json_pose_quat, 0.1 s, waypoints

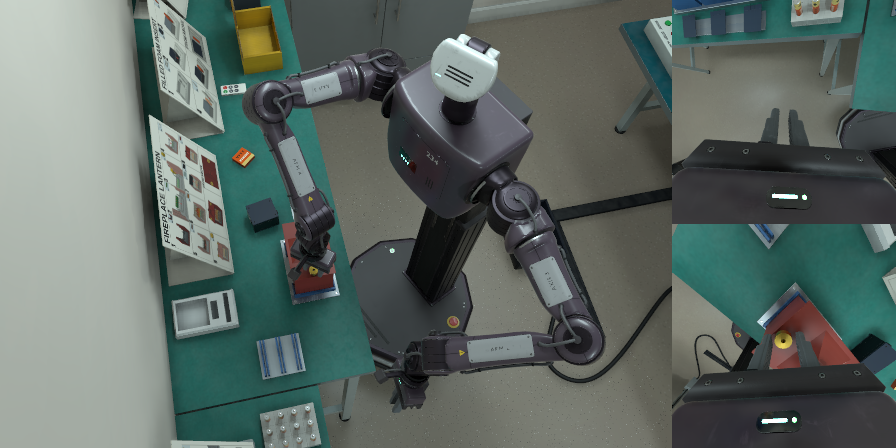R 404 -50 162, 0 -1 -100, 45 -89 0, 34. L 450 360 156, 37 13 -92, -42 -86 -29, 13. Base. Camera 780 498 1748, -28 -35 -89, -80 60 2
{"right": {"position": [0.404, -0.050, 0.162], "rotation": [0.003, 0.972, 0.233, -0.001], "gripper": 0.034}, "left": {"position": [0.450, 0.360, 0.156], "rotation": [0.112, -0.950, 0.239, -0.167], "gripper": 0.013}, "base": [0.000, 0.000, 0.000]}

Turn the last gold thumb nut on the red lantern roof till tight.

{"right": {"position": [0.405, -0.050, 0.161], "rotation": [0.000, 0.839, 0.545, -0.002]}, "left": {"position": [0.451, 0.360, 0.156], "rotation": [0.113, -0.949, 0.242, -0.168]}}
